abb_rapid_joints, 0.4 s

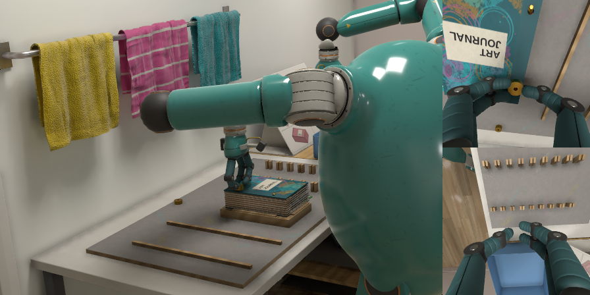R joints 109 74 -98 102 -71 78 -154, 456 -265 226, 0 1 -100, 94 34 0, 8, tips 0 -13 145, 12 13 147, -12 12 146. L joints 78 57 -73 115 -97 84 -168, 391 152 95, -1 1 -100, -46 89 1, 15, tips 0 17 128, 12 -15 130, -12 -15 130. Torso joints 484. Base. Camera -927 1153 655, 78 -57 -26, -60 -80 -7
T_ROB_R: MoveAbsJ [109.1,74.2,-97.6,102.4,-71.1,78.1,-154.1], vmax, fine, tool0;
T_ROB_R: g_MoveTo 8.5;
T_ROB_R: Set_thumb [0.0,-13.2,145.1];
T_ROB_R: Set_index [11.5,12.6,146.6];
T_ROB_R: Set_middle [-11.5,12.1,146.4];
T_ROB_L: MoveAbsJ [77.8,56.7,-72.8,115.3,-97.0,84.2,-167.6], vmax, fine, tool0;
T_ROB_L: g_MoveTo 15.1;
T_ROB_L: Set_thumb [0.0,16.8,128.5];
T_ROB_L: Set_index [11.5,-15.4,129.8];
T_ROB_L: Set_middle [-11.5,-15.4,130.0];
Set_torso [484.1];
Set_base [0.0,0.0,0.0];

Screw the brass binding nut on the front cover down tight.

T_ROB_R: MoveAbsJ [109.1,74.2,-97.6,102.3,-71.1,78.1,-154.2], vmax, fine, tool0;
T_ROB_R: g_MoveTo 8.7;
T_ROB_R: Set_thumb [0.0,-13.5,145.2];
T_ROB_R: Set_index [11.5,12.3,146.7];
T_ROB_R: Set_middle [-11.5,12.4,146.6];
T_ROB_L: MoveAbsJ [76.6,56.3,-71.4,115.4,-98.1,85.3,-136.7], vmax, fine, tool0;
T_ROB_L: g_MoveTo 18.0;
T_ROB_L: Set_thumb [0.0,18.9,128.5];
T_ROB_L: Set_index [11.5,-17.4,129.7];
T_ROB_L: Set_middle [-11.5,-17.4,130.0];
Set_base [-0.1,-0.2,0.0];
